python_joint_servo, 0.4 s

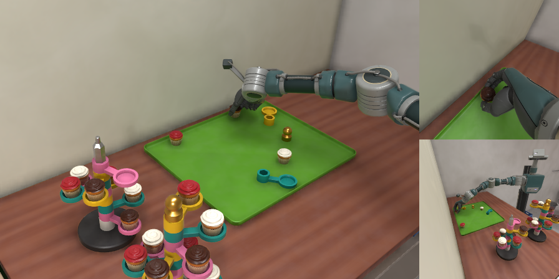R joints 93 77 -113 44 59 -61 121, 416 -841 37, 37 -29 -88, -63 -78 0, 34, tips 15 22 124, 24 71 125, 7 71 125, -10 40 61, -21 40 55. Torso joints 575. Base. Camera 731 413 778, -15 -82 -56, -99 16 4
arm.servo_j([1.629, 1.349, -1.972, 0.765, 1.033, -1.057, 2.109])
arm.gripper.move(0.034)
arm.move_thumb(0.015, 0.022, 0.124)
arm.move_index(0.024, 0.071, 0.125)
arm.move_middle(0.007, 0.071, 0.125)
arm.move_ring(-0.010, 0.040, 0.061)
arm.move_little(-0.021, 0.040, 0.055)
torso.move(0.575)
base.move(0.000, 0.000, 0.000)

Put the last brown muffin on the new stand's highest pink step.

arm.servo_j([1.800, 1.333, -2.004, 0.900, 0.955, -1.237, 2.155])
arm.gripper.move(0.018)
arm.move_thumb(0.015, 0.028, 0.123)
arm.move_index(0.024, 0.068, 0.124)
arm.move_middle(0.006, 0.068, 0.124)
arm.move_ring(-0.010, 0.041, 0.058)
arm.move_little(-0.021, 0.041, 0.052)
